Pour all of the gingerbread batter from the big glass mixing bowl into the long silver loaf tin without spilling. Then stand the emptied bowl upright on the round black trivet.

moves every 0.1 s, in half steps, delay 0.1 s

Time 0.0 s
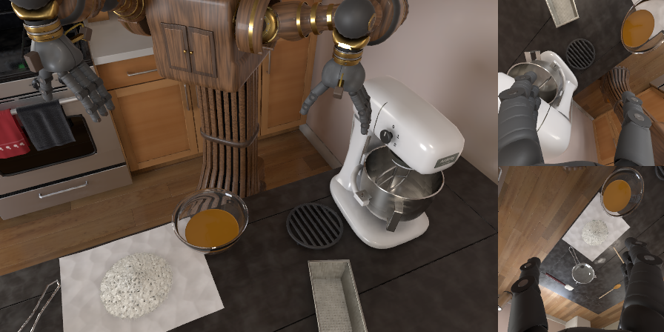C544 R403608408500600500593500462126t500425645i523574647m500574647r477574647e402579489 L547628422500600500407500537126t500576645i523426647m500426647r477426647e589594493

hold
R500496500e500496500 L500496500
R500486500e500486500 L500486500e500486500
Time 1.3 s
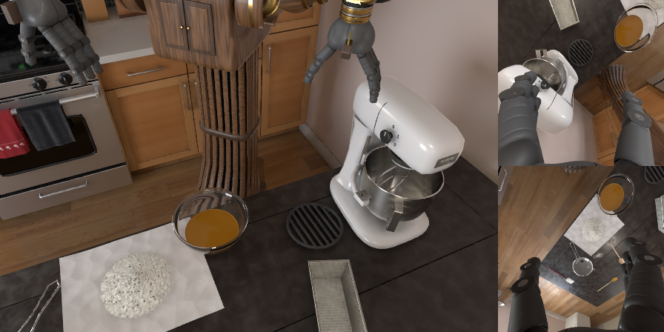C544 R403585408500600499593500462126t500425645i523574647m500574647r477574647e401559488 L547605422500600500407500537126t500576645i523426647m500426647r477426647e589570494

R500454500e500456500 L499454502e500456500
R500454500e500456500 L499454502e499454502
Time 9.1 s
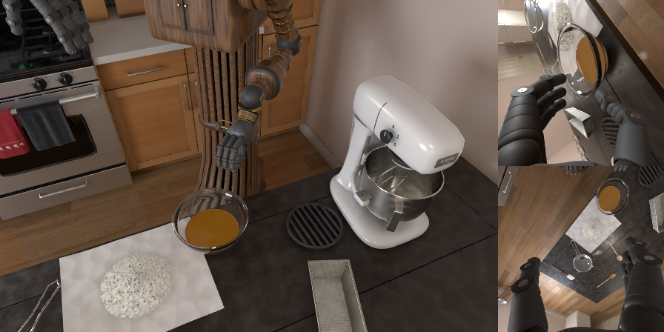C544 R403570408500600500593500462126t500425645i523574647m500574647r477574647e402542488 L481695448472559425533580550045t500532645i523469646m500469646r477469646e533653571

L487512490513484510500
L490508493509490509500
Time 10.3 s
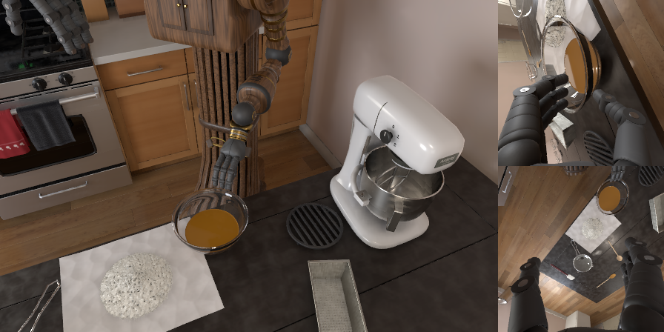C544 R403570408500600500593500462126t500425645i523574647m500574647r477574647e402542488 L477711441475564428521577561037t500528644i523473646m500473646r477473646e523660563

L492554479t500496500i500504500m500504500r500504500
L491548481t500496500i500504500m500504500r500504500
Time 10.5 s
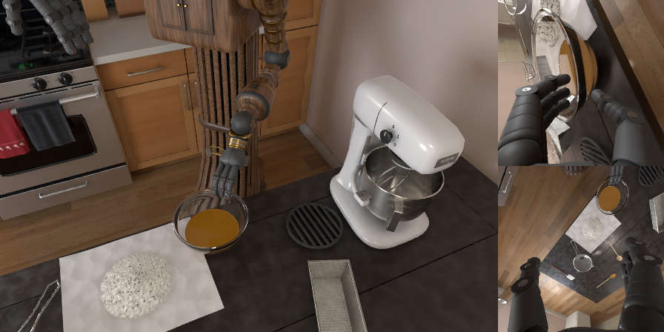C544 R403570408500600500593500462126t500425645i523574647m500574647r477574647e402542488 L476717439475564427520577561033t500525644i523475646m500475646r477475646e522661560

L494542484i500504500m500504500r500504500
L497534488t500496500i500504500m500504500r500504500
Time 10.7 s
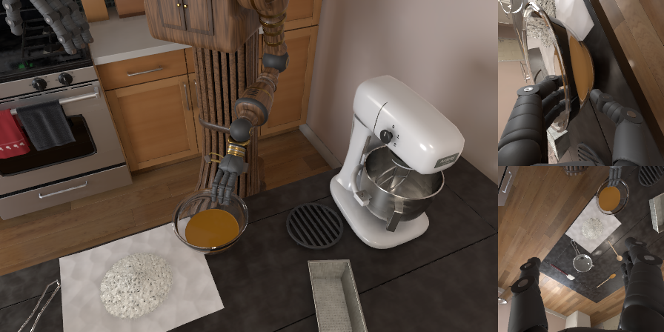C544 R403570408500600500593500462126t500425645i523574647m500574647r477574647e402542488 L475723437476564427520577561028t500523644i523478646m500478646r477478646e520663556

L499518493i500504500m500504500r500504500
Lt500496501i500504501m500504501r500504501
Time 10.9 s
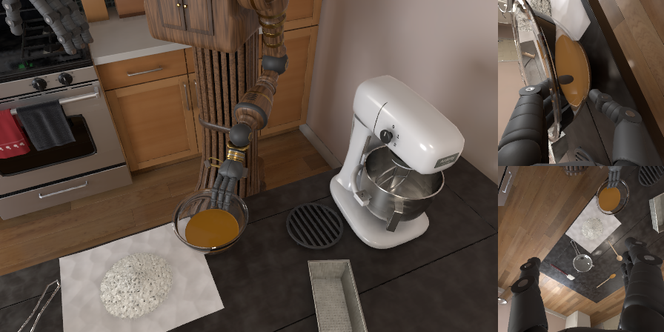C544 R403570408500600500593500462126t500425645i523574647m500574647r477574647e402542488 L474726435476564427520577561024t500522644i523480646m500480646r477480646e520664554

Li500504501m500504501r500504501
L499498502t500496500i500504500m500504500r500504500
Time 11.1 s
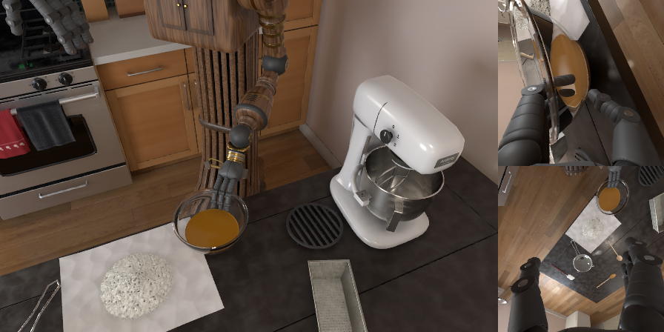C544 R403570408500600500593500462126t500425645i523574647m500574647r477574647e402542488 L475726435476564427520577561021t500520644i523481646m500482646r477482646e520664554

Lt500495500i500506500m500506500r500506500
Lt500495500i500506500m500506500r500506500
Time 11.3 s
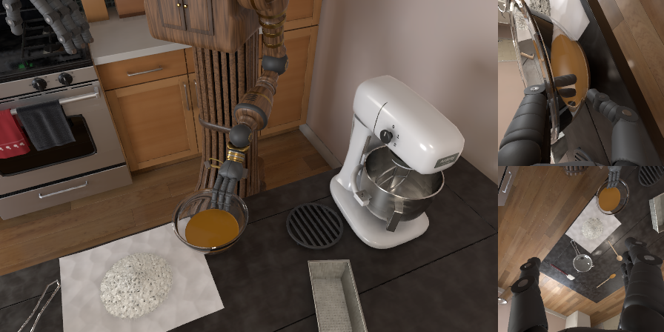C544 R403570408500600500593500462126t500425645i523574647m500574647r477574647e402542488 L474726435476564427520577561016t500518645i523484647m500484647r477484647e520664554

Lt500495500i500505500m500505500r500505500
Lt500501500i500506500m500506500r500506500
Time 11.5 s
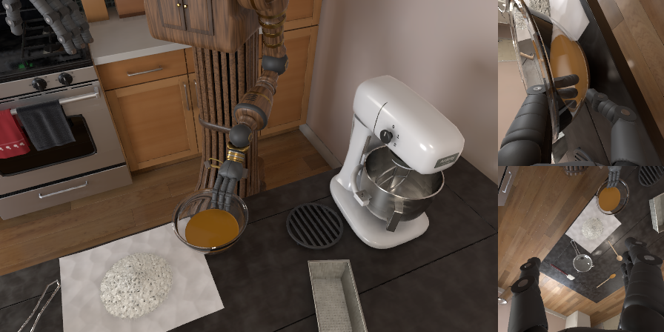C544 R403570408500600500593500462126t500425645i523574647m500574647r477574647e402542488 L474726435476564427520577561011t500516645i523488647m500488647r477488647e520664554

Li500506500m500506500r500500499
Li500500499m500506500
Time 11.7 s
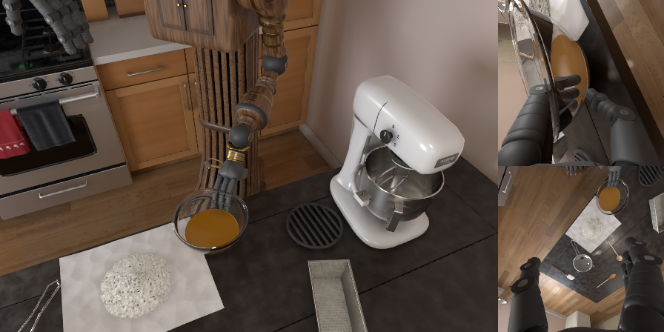C544 R403570408500600500593500462126t500425645i523574647m500574647r477574647e402542488 L474726435476564427520577561009t500516646i523489647m500490647r477489647e520664554

Lt500490496i500503498m500503498r500504498
Lt500478490i500508496m500507496r500511496
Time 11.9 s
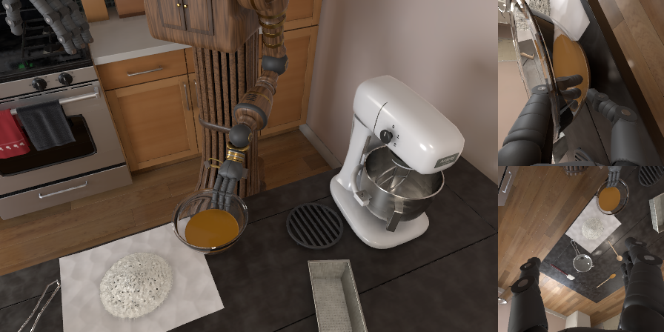C544 R403570408500600500593500462126t500425645i523574647m500574647r477574647e402542488 L474726435476564427520576561008t500518645i523492647m500493647r477489646e519664554

Lt500469483i500515493m500513493r500517493
Lt500470482i500515493m500513493r500516493
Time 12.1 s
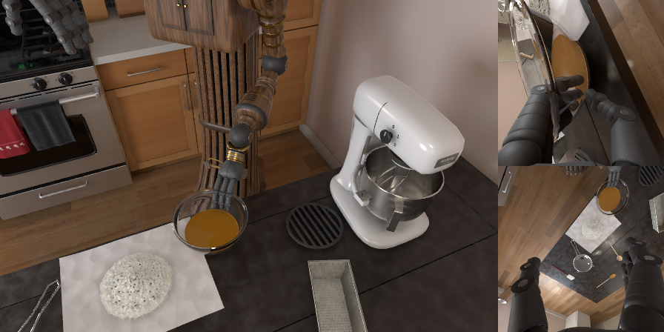C544 R403570408500600500593500462126t500425645i523574647m500574647r477574647e402542488 L474726435476565428520576562002t500514644i523493645m500495645r477492645e519664554

Lt500471483m500512494
Lm500511495
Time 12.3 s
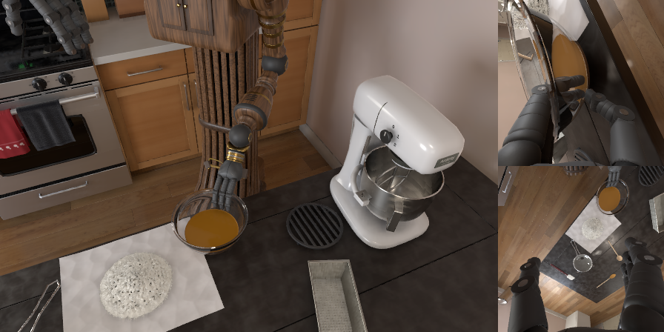C544 R403570408500600500593500462126t500425645i523574647m500574647r477574647e402542488 L474726435476565428520576562000t500513644i523494645m500496645r477492645e519664553

Lt500472484i500513494
Lr500516493
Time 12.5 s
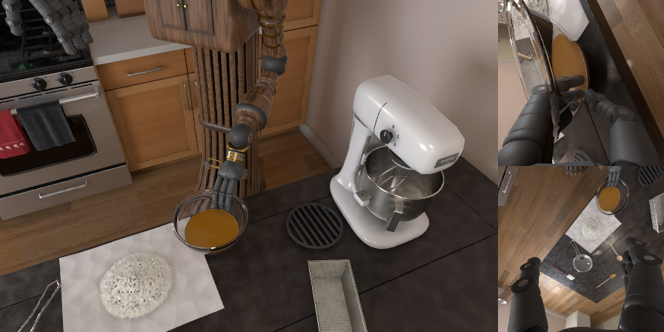C544 R403570408500600500593500462126t500425645i523574647m500574647r477574647e402542488 L474726435476565428521576562000t500513644i523494645m500496645r477492645e519664553

L501492503
L501486503497498501500
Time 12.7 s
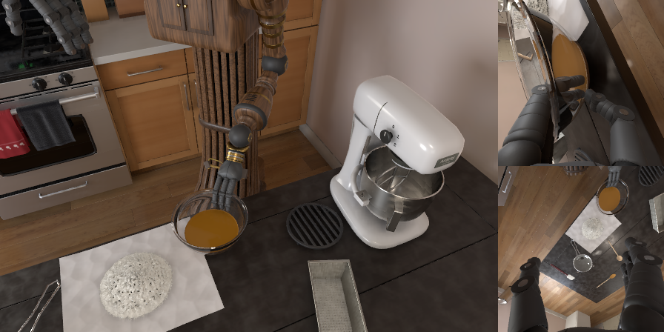C544 R403570408500600500593500462126t500425645i523574647m500574647r477574647e402542488 L474726435476565428521576562000t500513644i523494645m500495645r477492645e519664553

L501478503
L499468502
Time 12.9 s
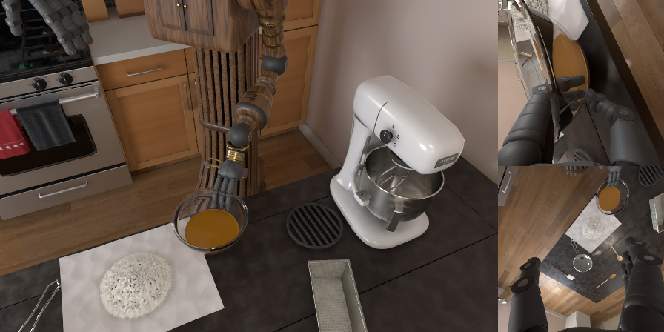C544 R403570408500600500593500462126t500425645i523574647m500574647r477574647e402542488 L474726435476566429520575563000t500513644i523494645m500496645r477493646e519664554

L497460501493498501500
L497454501i500511495m500509496
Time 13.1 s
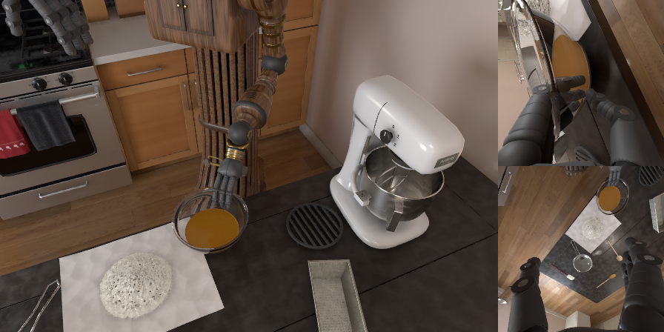C544 R403570408500600500593500462126t500425645i523574647m500574647r477574647e402542489 L475723436477567429521574564000t500515644i523495645m500497645r477494645e519664554

L498456504492498503500
L499458506
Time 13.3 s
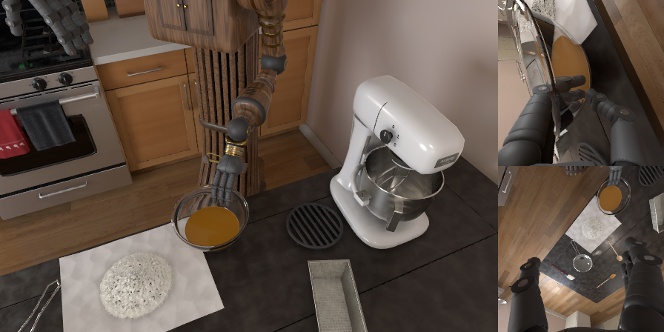C544 R403570408500600500593500462126t500425645i523574647m500574647r477574647e402542489 L474719435478567429520574564000t500515644i523495645m500497644r477495645e519664555

L500470504
L499484502
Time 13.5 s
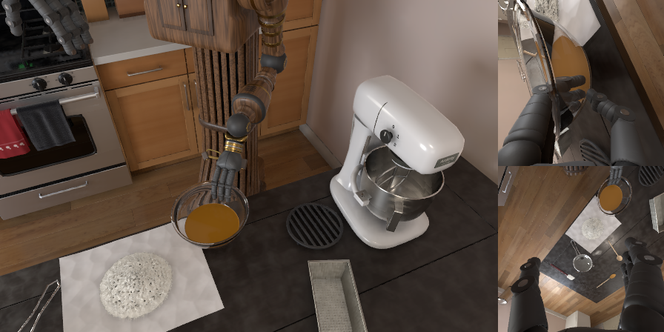C544 R403570408500600500593500462126t500425645i523574647m500574647r477574647e402542488 L474716436478567429520574564000t500515644i523495645m500497645r477495645e518663556

hold
Lt500469482m500507497r500513493
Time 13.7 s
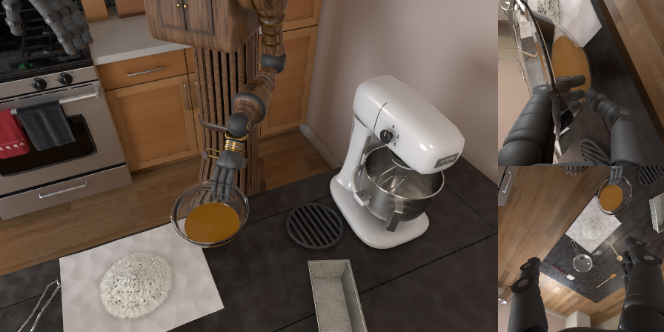C544 R403570408500600500593500462126t500425645i523574647m500574647r477574647e402542488 L474716436478567429520574564000t500515644i523495645m500497645r477495645e518663556

L501490503488500503500
hold
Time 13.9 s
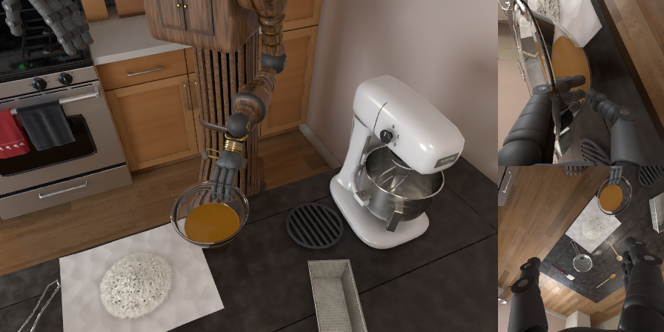C544 R403570408500600500593500462126t500425645i523574647m500574647r477574647e402542488 L474716436478567429520574564000t500515644i523495645m500497645r477495645e518663556

L503488497492496503500
L508484486495490502500
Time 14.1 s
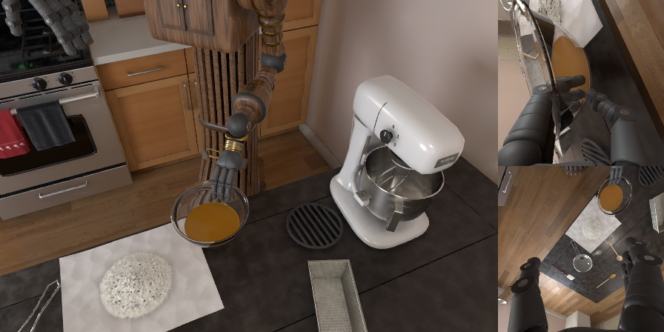C544 R403570408500600500593500462126t500425645i523574647m500574647r477574647e402542488 L474716436478566428519575563000t500515644i523495645m500497645r477495645e519663556

L515478476493486501500
L520476470492482503500
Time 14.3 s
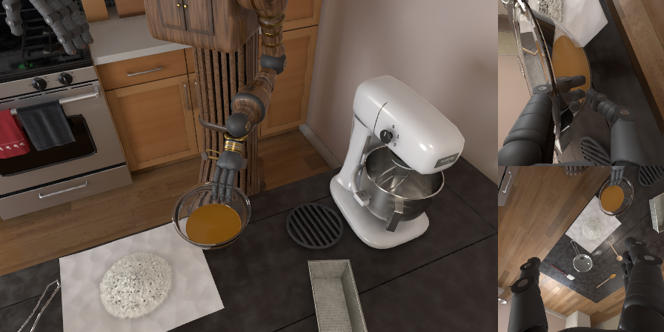C544 R403570408500600500593500462126t500425645i523574647m500574647r477574647e402542488 L476715433481567428517574565000t500515644i523495645m500497645r477495645e518664555

L523474462492478503500
L528472458493474501500
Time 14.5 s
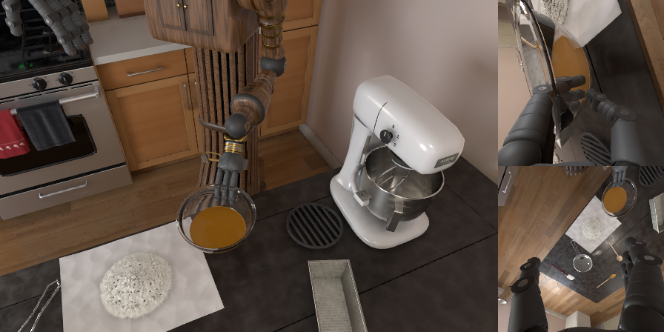C544 R403570408500600500593500462126t500425645i523574647m500574647r477574647e402542488 L477713430485567428513574566001t500515644i523495645m500497645r477495645e518665552

L529468454494470499500
L531466450496468500500
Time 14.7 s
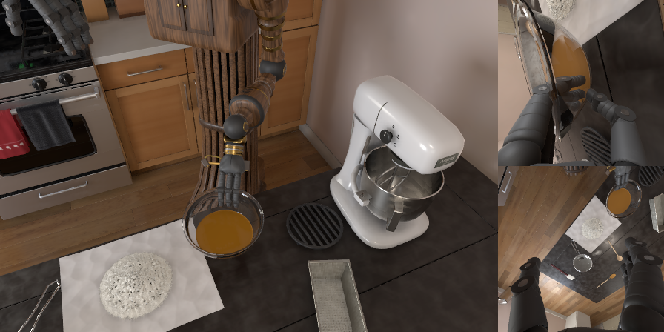C544 R403570408500600500593500462126t500425645i523574647m500574647r477574647e402542488 L481711424494568427505573568001t500515644i523495645m500497645r477495645e517666548

L531466446496466500500
L532466447496464500500
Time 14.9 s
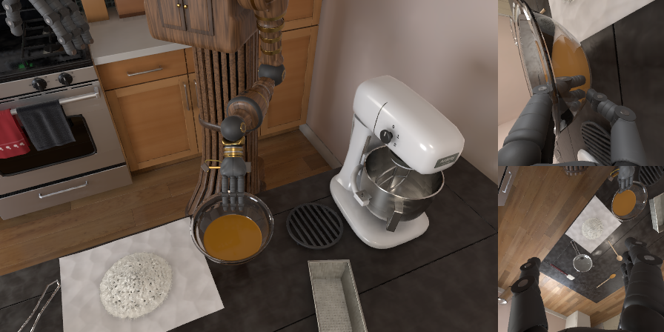C544 R403570408500600500593500462126t500425645i523574647m500574647r477574647e402542488 L485708418503569428497572569001t500515644i523495645m500497645r477495645e516667541

L532464448494466499500
L531464450496466500500
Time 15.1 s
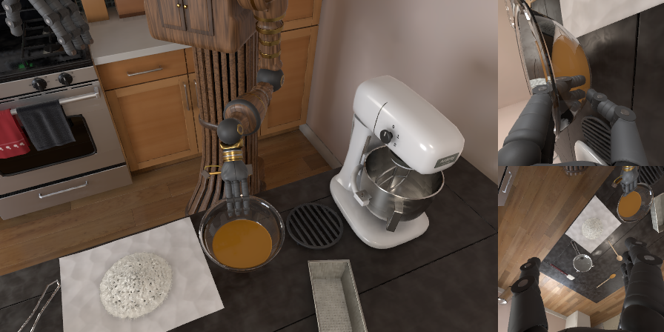C544 R403570407500600500593500462126t500425645i523574647m500574647r477574647e402542488 L488706413510570430490571569000t500515644i523495645m500497645r477495645e514668534

L528464451497466501500i500510495m500506497r500514492
L527464453497466501500
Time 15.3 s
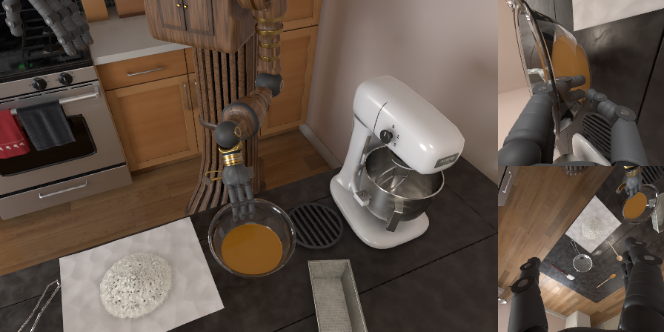C544 R403570407500600500593500462126t500425645i523574647m500574647r477574647e402542488 L491703407519571433480570569001t500515644i523495645m500497645r477495645e513669526

L527464453499468502500
L527464455501468503500
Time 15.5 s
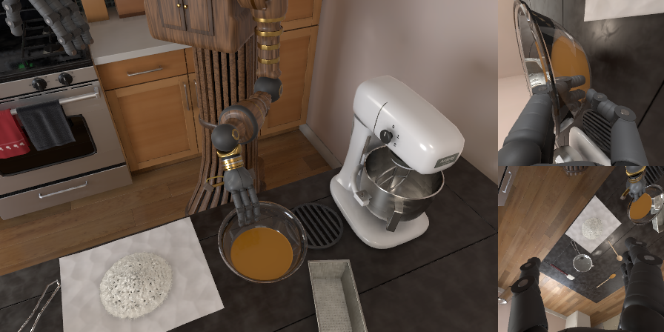C544 R403570407500600500593500462126t500425645i523574647m500574647r477574647e402542488 L495700401526573437471568567001t500515644i523495645m500497645r477495645e512668517

L523464458502468505500
L522464460504470506500
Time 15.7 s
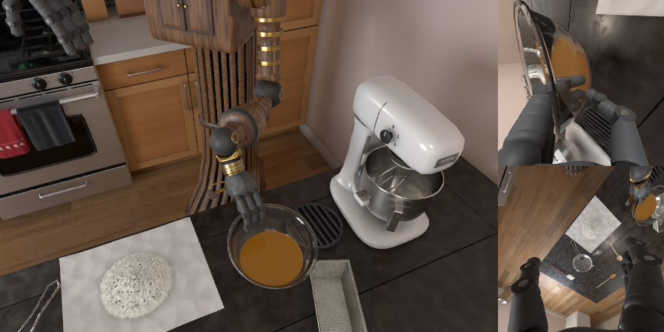C544 R403570407500600500593500462126t500425645i523574647m500574647r477574647e402542488 L498698396532576443461565565001t500515644i523495645m500497644r477495645e512667508

L522464461504472506500
L521464463505472509500
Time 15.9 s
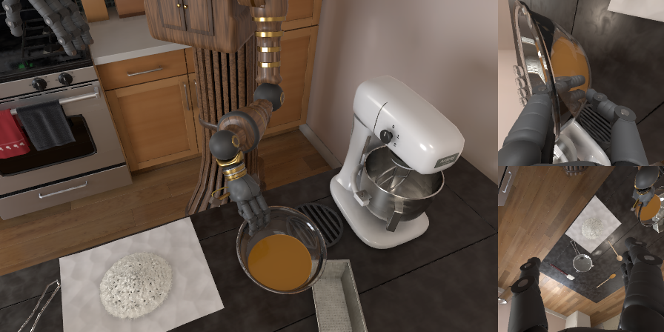C544 R403571407500600500593500462126t500425645i523574647m500574647r477574647e402542488 L501694390535581453449559562001t500515644i523495645m500497644r477495645e512664498

L519466467507476510500m500505498
L517468471505480509500
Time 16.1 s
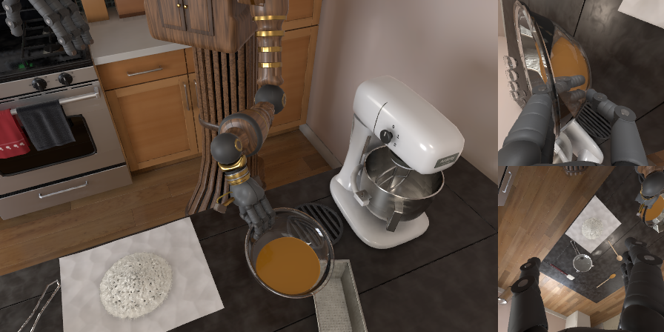C544 R403570407500600500593500462126t500425645i523574647m500574647r477574647e402542488 L504692386536585461439553559001t500515644i523494645m500497644r477495645e512661490

L514472478505482509500
L510474483503486508500
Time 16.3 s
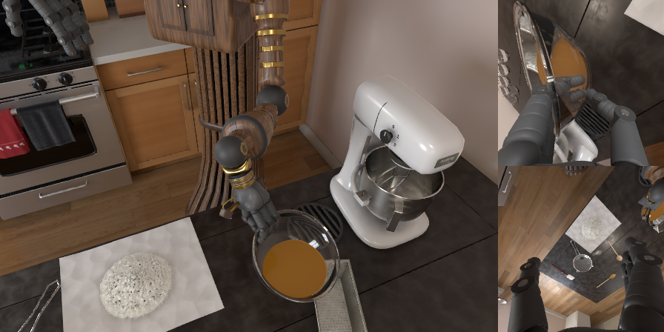C544 R403571407500600500593500462126t500425645i523574647m500574647r477574647e402542488 L506690382534588467432547557001t500515644i523494645m500496645r477495645e514657483

L508476488502490505500
L505478493499492502500
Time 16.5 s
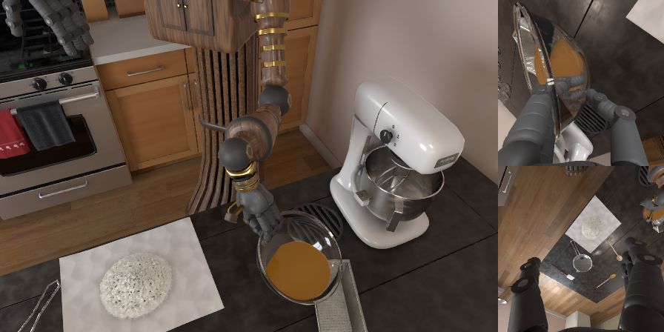C544 R403571407500600500593500462126t500425645i523574647m500574647r477574647e402542488 L507689380531591472427541555001t500515644i523494645m500496645r477495645e515654478

L502482496498496499500
hold
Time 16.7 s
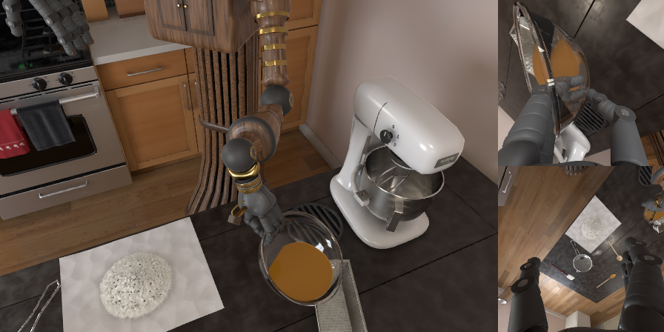C544 R403571407500600500593500462126t500425645i523574647m500574647r477574647e402542488 L507688379529592474425539553001t500515644i523494645m500496645r477495645e516652475

hold
hold
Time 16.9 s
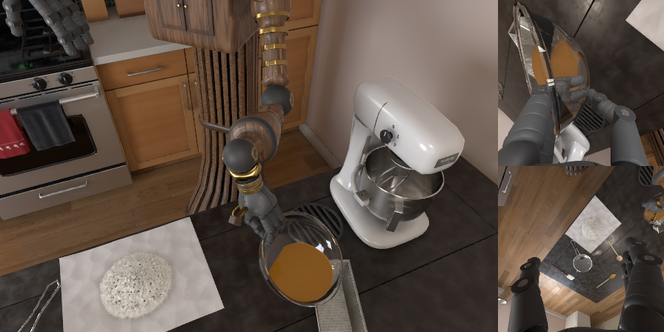C544 R403571407500600500593500462126t500425645i523574647m500574647r477574647e402542488 L507687379528593475424537554001t500515644i523494645m500496645r477495645e516652474

hold
Lt500468481r500514492
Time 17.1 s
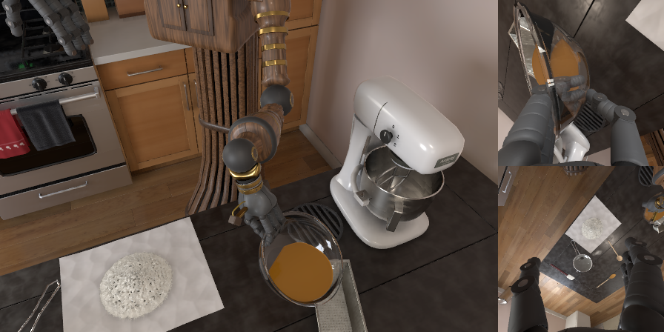C544 R403571407500600500593500462126t500425645i523574647m500574647r477574647e402542488 L507688379528593475424537554001t500515644i523494645m500496645r477495645e516652474

L499486506
L499484508
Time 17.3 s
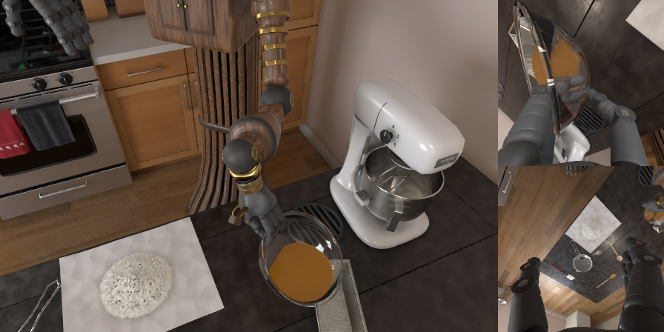C544 R403571407500600500593500462126t500425645i523574647m500574647r477574647e402542488 L507687379528593475424538554001t500515644i523494645m500496645r477495645e516652474

hold
L498486504493500490500
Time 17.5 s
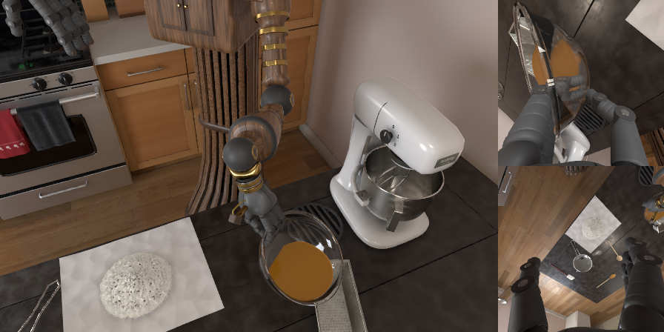C544 R403571407500600500593500462126t500425645i523574647m500574647r477574647e402542488 L507687380528593475424538554001t500515644i523494645m500496645r477495645e517652474

L498488504494500489500
hold
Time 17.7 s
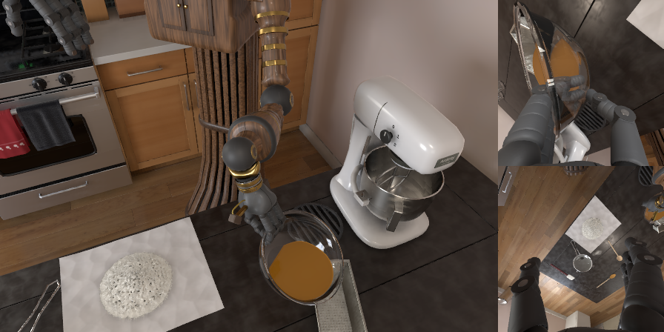C544 R403571407500600500593500462126t500425645i523574647m500574647r477574647e402542488 L507687379529592474425539553001t500515644i523494645m500496645r477495645e516652474

L498488504m500504499r500515492
L501482498500498496500
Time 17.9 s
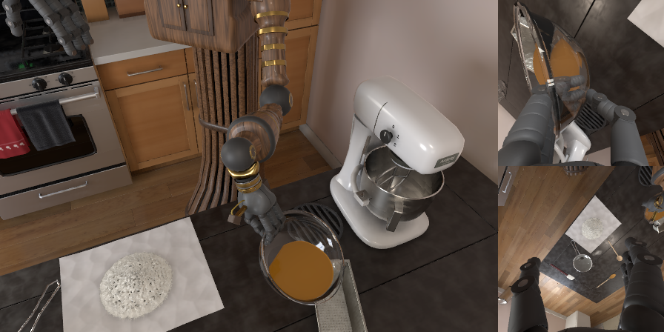C544 R403571407500600500593500462126t500425645i523574647m500574647r477574647e402542488 L507687379530592475425539554001t500515644i523494645m500496645r477495645e516652474

L504474491504494502500
L508468488508492508500
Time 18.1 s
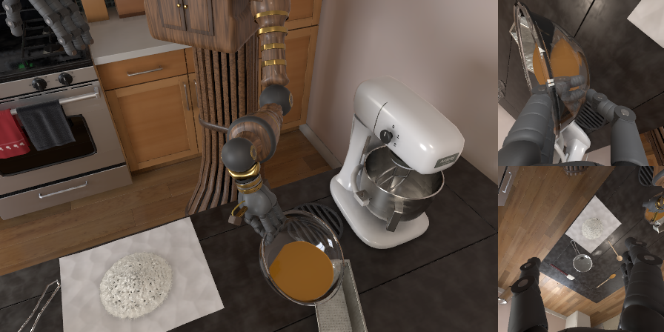C544 R403571407500600500593500462126t500425645i523574647m500574647r477574647e402542488 L508686379530593476425538554002t500515644i523494645m500496645r477495645e516651473

L508466486510492511500
L510468487510492511500
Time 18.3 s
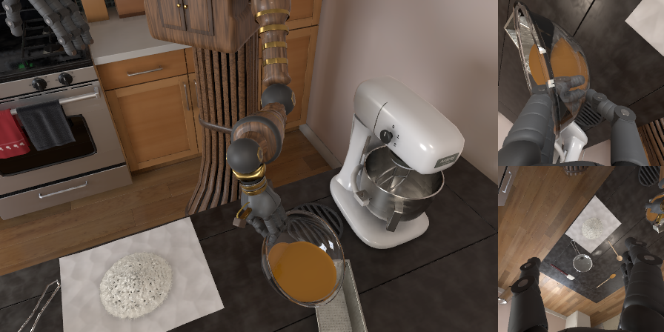C544 R403571407500600500593500462126t500425645i523574647m500574647r477574647e402542488 L509684377524596483420529553002t500515644i523494645m500496645r477495645e517648469

L510470487509492510500
L511472490506492511500
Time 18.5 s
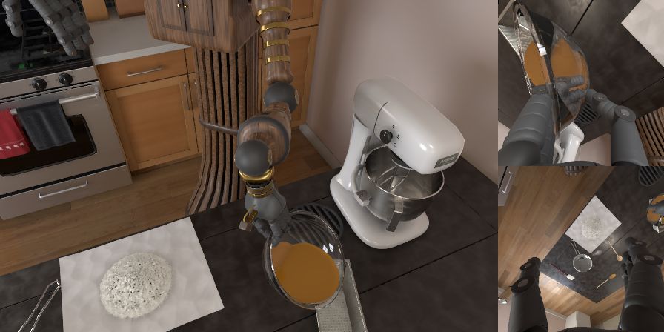C544 R403571407500600500593500462126t500425645i523574647m500574647r477574647e402542488 L510682375520597488418523552001t500515644i523494645m500496645r477495645e518644464

L511474490504492511500
L510476491503494508500
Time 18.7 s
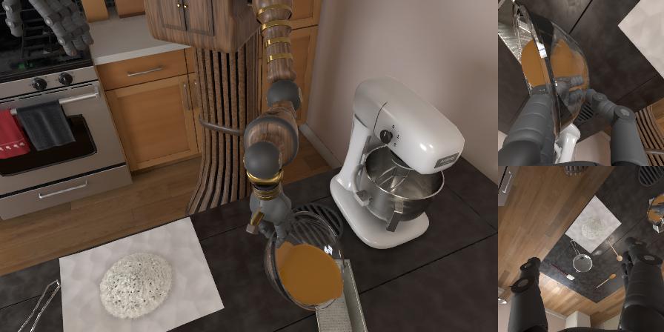C544 R403571407500600500593500462126t500425645i523574647m500574647r477574647e402542488 L511680374512599493414514550001t500514644i523494645m500496645r477495645e520640461

L510476491503494508500
L511476494503494508500
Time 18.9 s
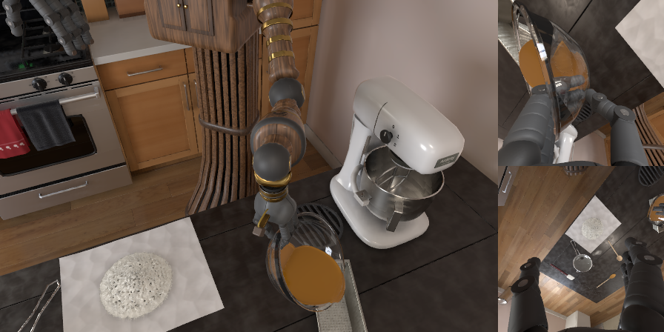C544 R403570407500600500593500462126t500425645i523574647m500574647r477574647e402542488 L512679373508600496413509548001t500514644i523494645m500496645r477495645e522637459

L511478494501494507500
L511478494501494507500
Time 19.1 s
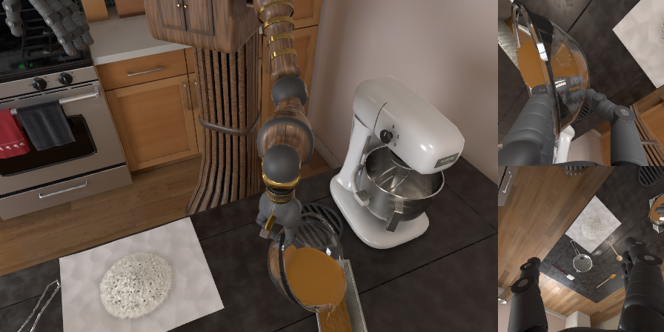C544 R403571407500600500593500462126t500425645i523574647m500574647r477574647e402542488 L513677371501600499411502546001t500514644i523493646m500495645r477494645e523634456

L513476495503492508500
L511476496503494508500i500512495m500506498r500517491
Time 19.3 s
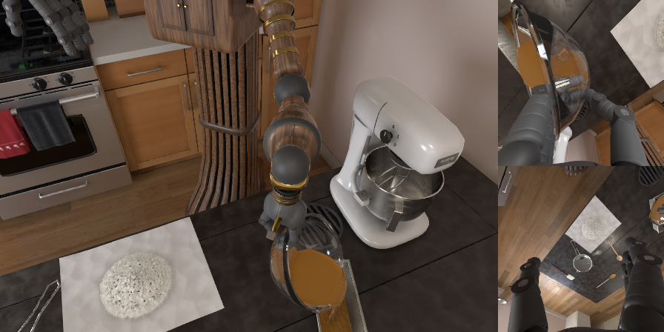C544 R403571407500600500593500462126t500425645i523574647m500574647r477574647e402542488 L514677370498600500410498544001t500514644i523493646m500495645r477494645e525632455

L511478496500494509500
L511478496500494509500
